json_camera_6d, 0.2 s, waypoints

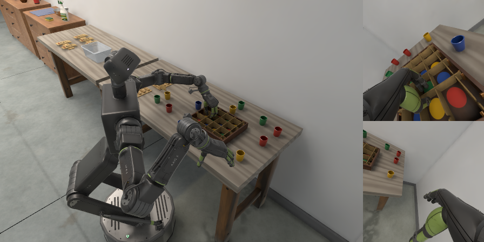R 124 158 967, 0 79 62, 98 -13 17, 96, tips 15 -12 123, 21 106 124, 4 106 125, -13 107 122, -28 104 102. L 179 -41 1602, 2 80 59, -69 -42 59, 20, tips 15 -29 124, 24 -64 126, 6 -64 125, -10 -42 58, -22 -41 52. Base. Camera 1012, 0 -79 -62
{"right": {"position": [0.124, 0.158, 0.967], "rotation": [-0.216, -0.602, 0.769, 0.976, -0.134, 0.169], "gripper": 0.096, "thumb": [0.015, -0.012, 0.123], "index": [0.021, 0.106, 0.124], "middle": [0.004, 0.106, 0.125], "ring": [-0.013, 0.107, 0.122], "little": [-0.028, 0.104, 0.102]}, "left": {"position": [0.179, -0.041, 1.602], "rotation": [-0.724, 0.422, -0.545, -0.689, -0.418, 0.592], "gripper": 0.020, "thumb": [0.015, -0.029, 0.124], "index": [0.024, -0.064, 0.126], "middle": [0.006, -0.064, 0.125], "ring": [-0.010, -0.042, 0.058], "little": [-0.022, -0.041, 0.052]}, "base": [0.000, 0.000, 0.000]}

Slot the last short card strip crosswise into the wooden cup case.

{"right": {"position": [0.124, 0.158, 0.967], "rotation": [-0.216, -0.602, 0.769, 0.976, -0.135, 0.168], "gripper": 0.096, "thumb": [0.015, -0.012, 0.123], "index": [0.021, 0.106, 0.124], "middle": [0.004, 0.106, 0.125], "ring": [-0.013, 0.107, 0.122], "little": [-0.028, 0.104, 0.102]}, "left": {"position": [0.175, -0.071, 1.584], "rotation": [-0.731, 0.430, -0.531, -0.682, -0.422, 0.597], "gripper": 0.036, "thumb": [0.015, -0.022, 0.124], "index": [0.024, -0.072, 0.126], "middle": [0.006, -0.074, 0.125], "ring": [-0.010, -0.039, 0.062], "little": [-0.021, -0.039, 0.058]}, "base": [0.000, -0.001, 0.000]}
